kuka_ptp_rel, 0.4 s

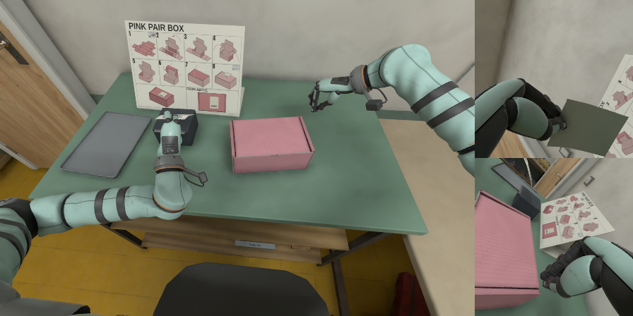R joints 59 50 -38 80 114 -73 -14, 582 -164 1019, 8 16 -98, 45 88 17, 0, tips 11 37 103, 19 41 105, 3 43 105. L joints 33 51 -63 126 -29 -110 113, 473 213 1048, 89 37 -26, -32 11 -94, 0, tips 13 -35 103, 17 -42 105, 4 -42 105. Torso joints 289. Base. Head 6 50. Camera 110 8 1408, 58 6 -81, 10 -100 -1

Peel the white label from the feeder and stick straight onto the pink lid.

R: PTP_REL {A1 0.20, A2 -0.93, A3 -0.54, A4 0.01, A5 -1.16, A6 0.71, A7 0.53}
R: SET_middle({middle_x -0.3, middle_y -1.0, middle_z -0.6})
L: PTP_REL {A1 5.27, A2 -18.78, A3 -2.02, A4 -11.08, A5 -0.10, A6 -7.06, A7 -5.65}
L: SET_thumb({thumb_x 2.0, thumb_y -9.6, thumb_z -10.0})
L: SET_index({index_x -1.3, index_y 6.9, index_z -6.1})
L: SET_middle({middle_x 0.5, middle_y 3.3, middle_z -2.3})
